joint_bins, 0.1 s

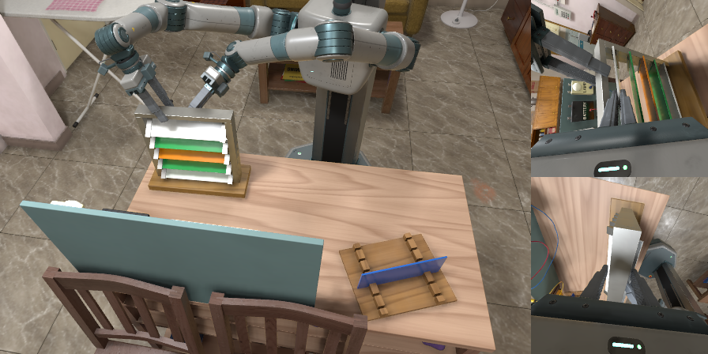R joints 115 40 -100 59 -56 104 -86, 680 -333 330, -11 33 -94, -94 -35 -1, 54. L joints 122 -14 -108 94 -127 67 38, 638 -288 296, 83 -31 -47, -54 -19 -82, 7. Torso joints 603. Base. Camera 1347 415 1110, -56 -33 -76, -47 88 -4

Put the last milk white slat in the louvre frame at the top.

128 128 128 128 128 128 128 117 128 128 128 128 128 128 128 39 128 128 128 128
